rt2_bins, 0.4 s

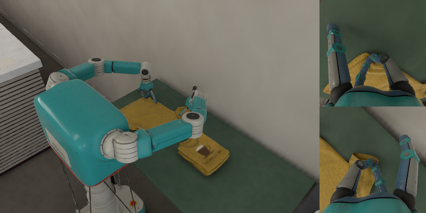R 647 -79 844, 28 51 -81, 6 -85 -52, 0, tips 0 -5 124, 75 0 122, 0 3 127, -75 0 121. L 550 202 813, 0 0 -100, 100 -2 0, 0, tips 0 1 122, 87 0 116, 0 -7 123, -86 0 117. Base. Camera -302 -843 1929, 51 55 -67, 73 -68 -1

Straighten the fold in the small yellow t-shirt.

0 128 128 128 128 128 128 255 128 128 128 128 128 128 128 128 128 128 128 128 126 128 128 128 128 128 255 128 128 128 128 128 128 128 128 128 133 128 131 128 128 128
